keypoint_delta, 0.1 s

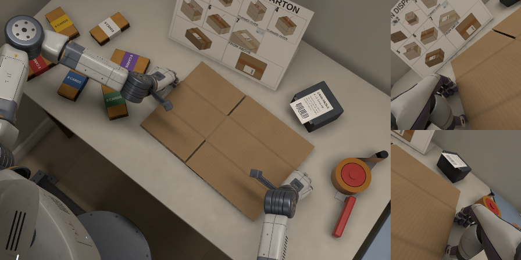R 288 1300 268, 0 100 0, 73 0 69, 56, tips 16 11 124, 21 82 126, 4 82 125, -12 83 122, -27 85 110. L -93 1302 591, 0 100 0, -60 0 -80, 55, tips 14 -12 124, 21 -83 125, 4 -82 125, -12 -82 122, -28 -85 110. Base. Camera 1317, 0 94 33, 100 0 0

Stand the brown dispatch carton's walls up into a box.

R498500501504500503497500497t504500501i500500500m500500500r500499500 L501501502498500497504500504t500500500i501500500m500500500r500500500 B500500500
